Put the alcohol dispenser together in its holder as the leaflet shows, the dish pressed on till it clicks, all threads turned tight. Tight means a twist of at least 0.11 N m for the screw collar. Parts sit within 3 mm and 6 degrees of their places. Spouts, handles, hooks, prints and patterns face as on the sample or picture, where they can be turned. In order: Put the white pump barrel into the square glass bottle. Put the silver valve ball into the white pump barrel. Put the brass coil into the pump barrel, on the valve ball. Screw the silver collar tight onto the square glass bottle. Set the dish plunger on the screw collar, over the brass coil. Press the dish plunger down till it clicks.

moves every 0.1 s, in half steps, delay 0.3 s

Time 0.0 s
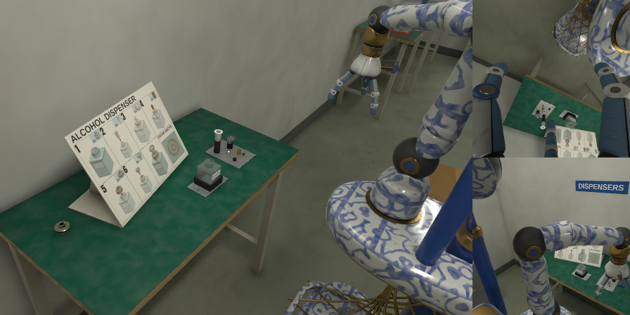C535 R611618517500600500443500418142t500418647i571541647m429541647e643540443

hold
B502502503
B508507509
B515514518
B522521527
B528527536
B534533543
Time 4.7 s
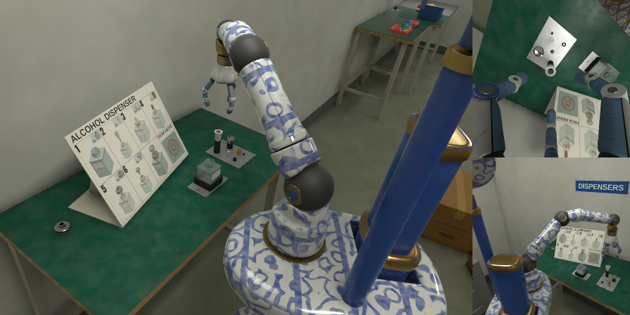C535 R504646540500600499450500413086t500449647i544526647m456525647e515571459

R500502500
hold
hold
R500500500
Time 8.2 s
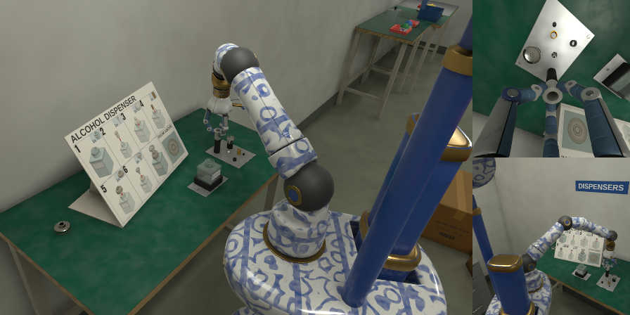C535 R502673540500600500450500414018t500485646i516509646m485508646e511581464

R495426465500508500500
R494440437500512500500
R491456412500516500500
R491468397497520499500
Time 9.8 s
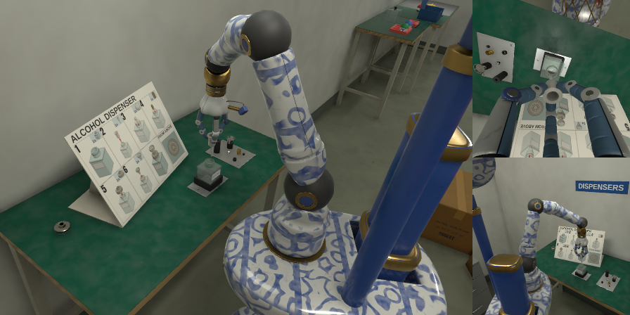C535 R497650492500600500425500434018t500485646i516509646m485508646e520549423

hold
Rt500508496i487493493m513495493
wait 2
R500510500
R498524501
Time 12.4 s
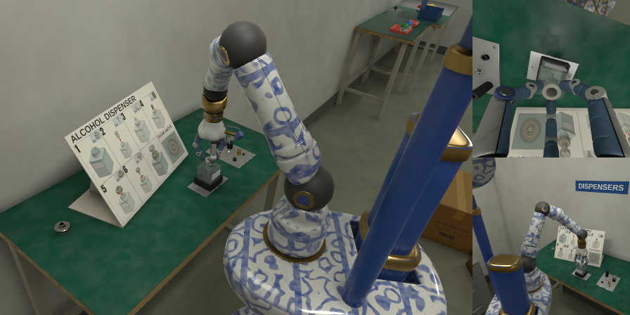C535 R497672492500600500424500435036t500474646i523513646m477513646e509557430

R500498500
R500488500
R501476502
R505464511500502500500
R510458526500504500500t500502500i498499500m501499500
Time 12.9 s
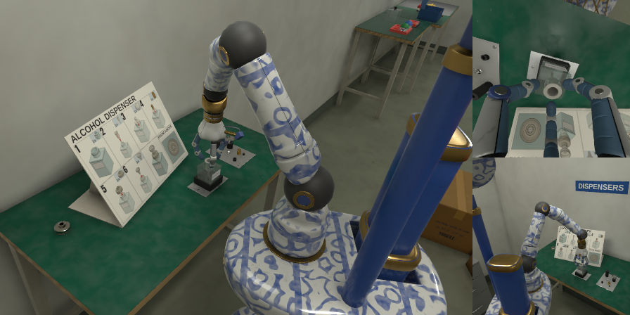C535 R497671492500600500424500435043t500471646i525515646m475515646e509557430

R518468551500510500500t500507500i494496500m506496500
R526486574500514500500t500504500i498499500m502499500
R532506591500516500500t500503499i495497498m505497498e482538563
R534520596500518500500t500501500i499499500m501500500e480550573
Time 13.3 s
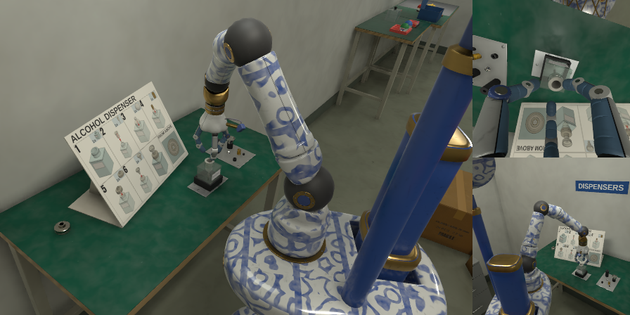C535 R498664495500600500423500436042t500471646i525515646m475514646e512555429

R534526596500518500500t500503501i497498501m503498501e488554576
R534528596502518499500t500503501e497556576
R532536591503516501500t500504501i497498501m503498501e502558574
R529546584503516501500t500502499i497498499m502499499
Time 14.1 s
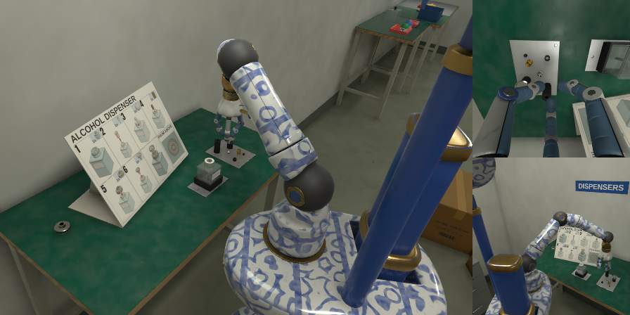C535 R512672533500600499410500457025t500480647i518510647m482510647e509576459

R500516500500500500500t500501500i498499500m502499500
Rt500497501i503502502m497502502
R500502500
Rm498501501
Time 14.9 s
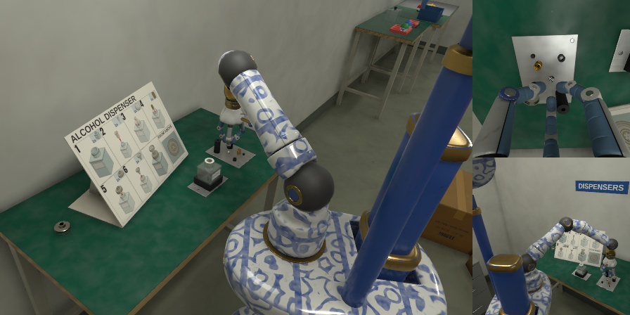C535 R514683538500600500408500460021t500481646i516509647m484509647e510583465

R499518503
R500528504
R500536504
R499536503
R498528501t500502500i497498500m502499500
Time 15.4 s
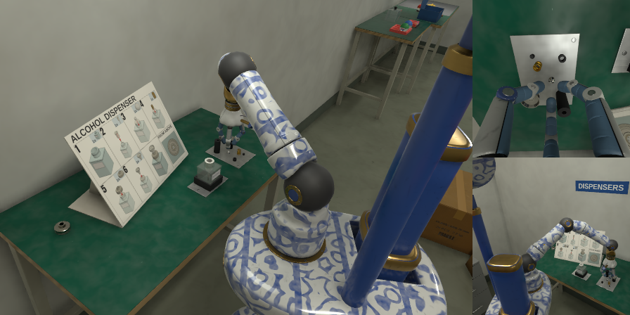C535 R514685539500600500408500460026t500479646i518511647m482511646e510584466

R500520500t500505500i495497500m504497500
R499512498
R499506498t500505500i495497500m504497500
R500502500t500505500i495497500m504498500
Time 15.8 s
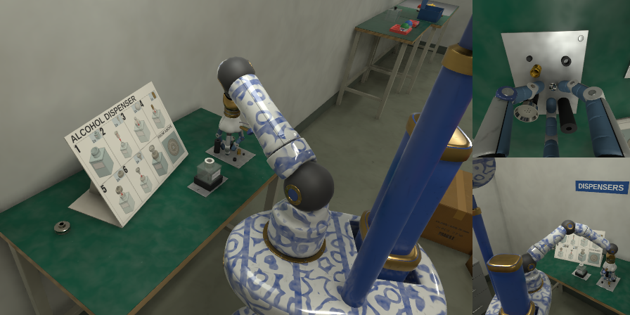C535 R513692539500600500408500460025t500479646i518510647m482511647e509588468

Ri495497500m505498500
Rt500505500i495497500m505498500
R500504500t500499500i500500499m505497500
Rt500501499i498499499m501499499
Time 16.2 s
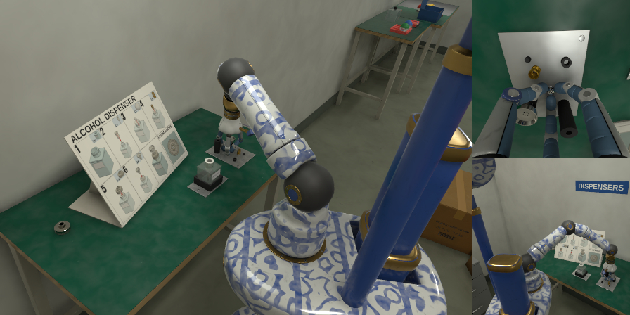C535 R513693539500600500408500460014t500485647i512507647m487507647e509589469

Rt500505498i494496497m504497497
Rt500509496i489493494m507496495
R500502500t500510496i487492493m511494494
R500492500e494500496
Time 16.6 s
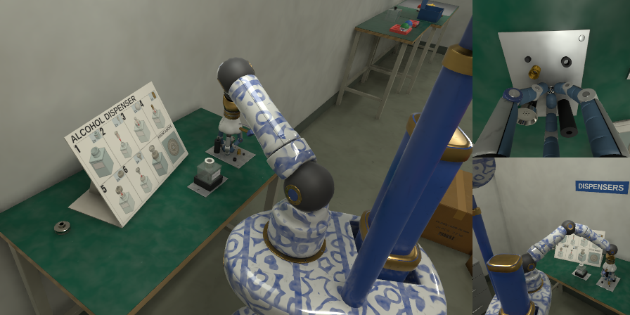C535 R513693539500600500408500460011t500485647i512507647m489506647e509589469

R500476500
R499450498
R499430494
R493422475500496500500
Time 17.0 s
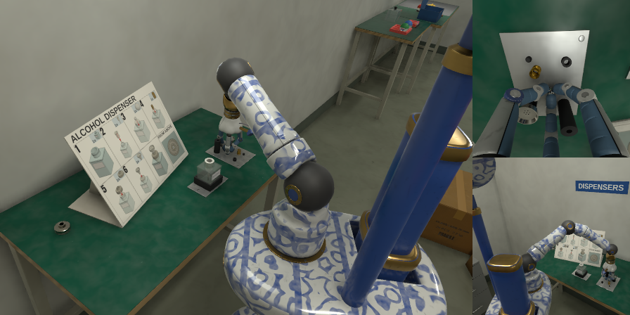C535 R514692539500600500408500460009t500487647i510507647m490506646e509589468

R483424453500492500500
R475436430500490500500e490436432
R469448415499488498500
R466456404497486499500
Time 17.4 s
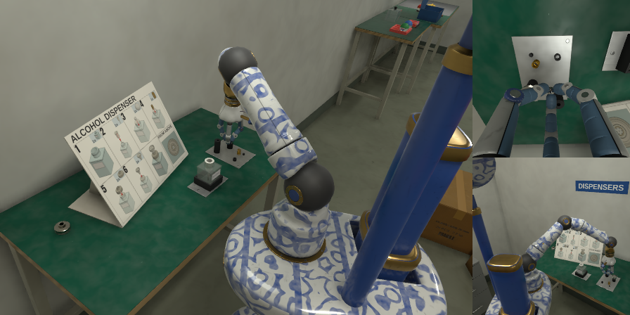C535 R512677535500600500409500458008t500487647i510507647m490506646e510580463

R467462401497486499500
R465466402498486501500
R463468403498486501500t500509495i489492493e513454422
R470476413499488498500
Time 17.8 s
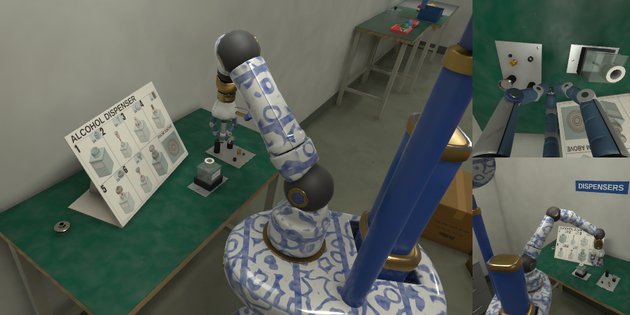C535 R505666517500600501413500450008t500487647i510507647m490506646e509566447

R475486428499490498500
R483500453497492499500
R491512475
R495514489
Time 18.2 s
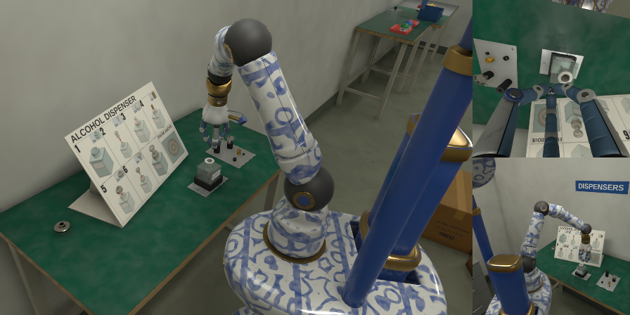C535 R498660497500600501419500442008t500487646i510506647m490506646e512555430

R497508497
R500504500
hold
R500500500
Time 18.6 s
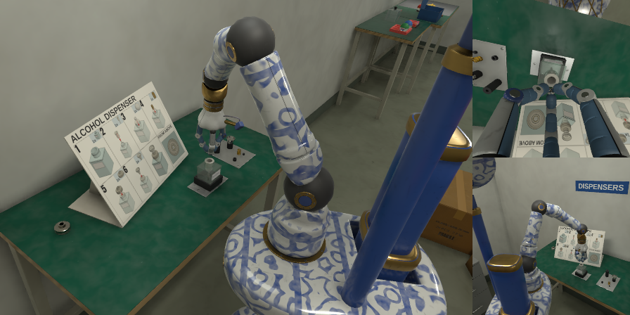C535 R496662492500600500420500440008t500487646i510506647m490506646e513553426

hold
Rt500509496i490491494
hold
hold
R500508500
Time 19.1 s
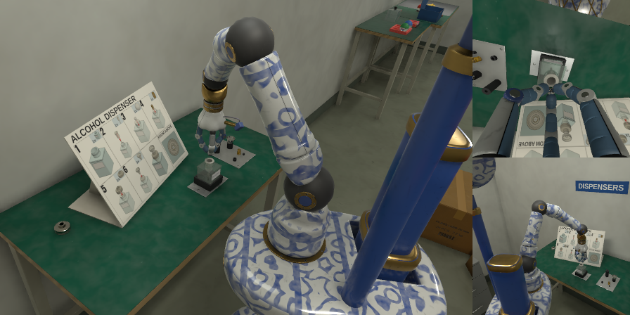C535 R496663492500600500420500440008t500487646i510506647m490506646e513554426

R500518500
R502526499
R502528499t500507496i491494495m507496496
R500524500t500502499i497498499m502499499
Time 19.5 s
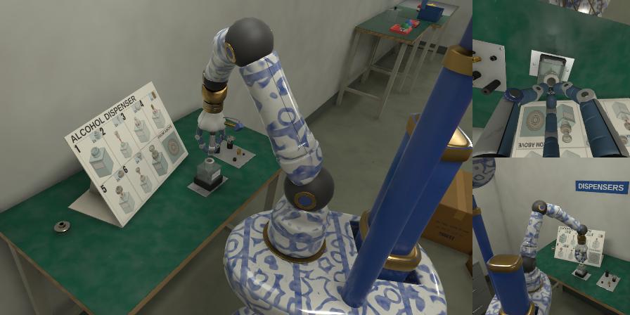C535 R496664492500600500420500440008t500487647i511506647m490506646e512554427

R500514500t500499500i501500500m499500500
R500506500t500499500i501501500m499501500
R500502500t500498500i502501500m499501500
Rt500498500i502501500m498501500
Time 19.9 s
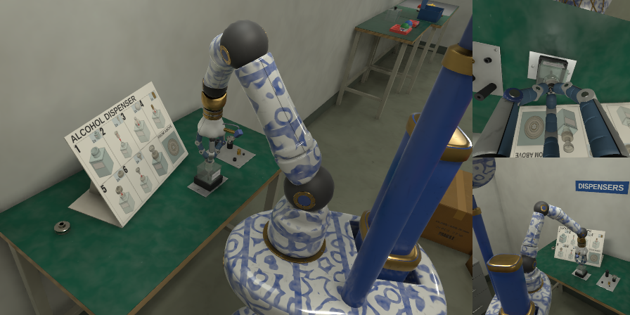C535 R496669492500600500420500440010t500486647i511506647m490506646e510556429

Rt500496500i504502500m497502500
Rt500498500i504502500m497502500
hold
hold
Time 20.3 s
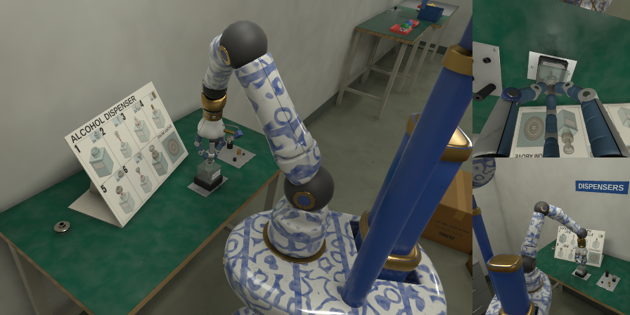C535 R496670492500600500420500440014t500483647i513507647m488507646e510556429

Rm499500500
Rm499501500
hold
Rm499501500
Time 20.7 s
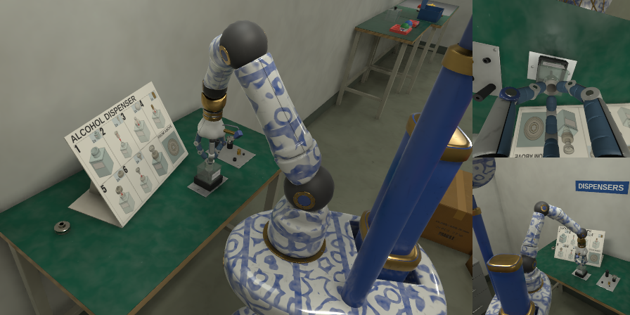C535 R496670492500600500420500440020t500482647i516509647m486509646e510556429

hold
R500498500
R501490502
R504482505500498500500t500499500i500501500m499500501
R513476520500496500500m499500501
R522476540500494500500m499500500
R534488561500492500500e499514538
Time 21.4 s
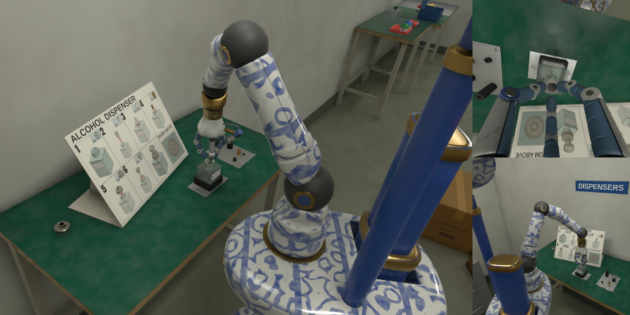C535 R497668492500600500420500440021t500482647i516509647m484510646e510556429

R545504576500488500500e496524554
R548514584500488500500e499532566
R549518585500488500500e505534570
R550520587503488501500e509538570
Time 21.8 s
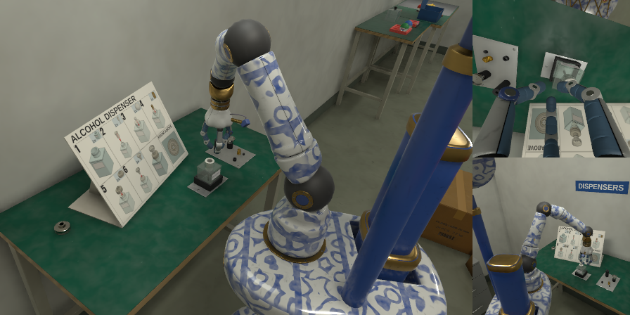C535 R503665503500600500424500435022t500481647i516510647m484510647e512556433

R549520585503488501500
R548520584502488499500
R546522578502488499500
R537528563503492501500
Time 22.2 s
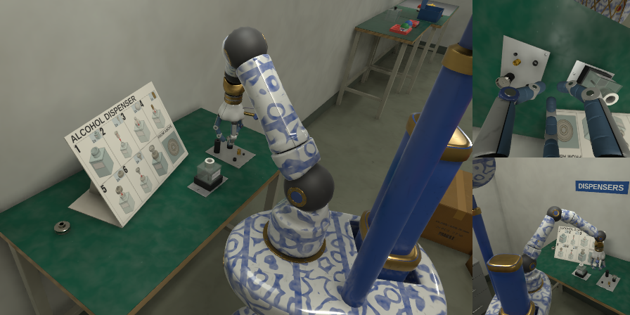C535 R514669521500600499430499429022t500481647i516510647m483510647e512564448

R526532543503494501500
R513528525
R506522513
R502514504
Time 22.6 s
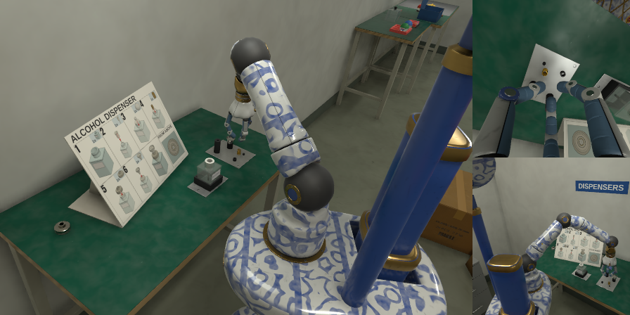C535 R523675536500600499435499424022t500481647i516510647m483510647e516574463

R500506500500500500500
R500502500
hold
hold
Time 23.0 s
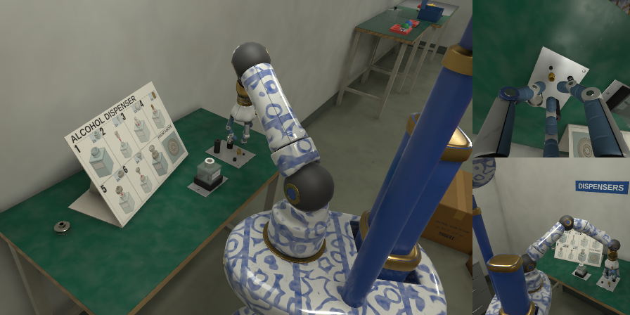C535 R524679539500600500436500423022t500481647i516510647m483510647e518578466

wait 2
R500510500
R500520500
R500532500
R500538500e491520510
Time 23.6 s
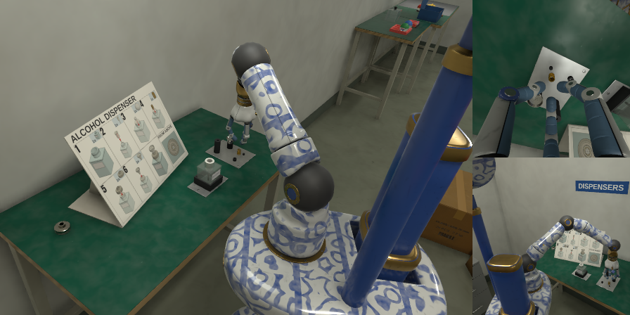C535 R524679539500600500436500423022t500481647i516510647m483510647e518578467

R499538498e491520510
R499534498t500503500i497498500m502499500e495518509
R502524499t500506500i495497500m504498500
R500514500
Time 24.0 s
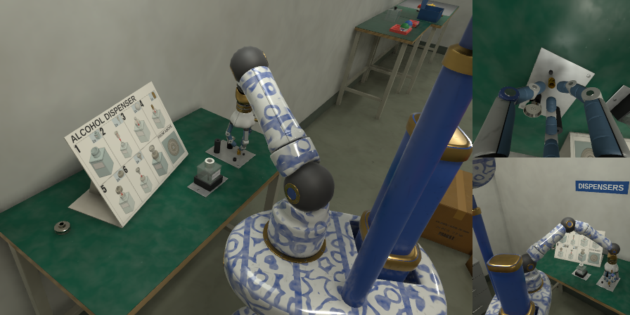C535 R524687539500600500436500423022t500481647i516510647m483510647e517581469

Rt500506500i495497500m504497500
R500502500t500506500i495497500m504497500
Rt500502499i498498498m502499499
Rt500504497i494496495m506497496
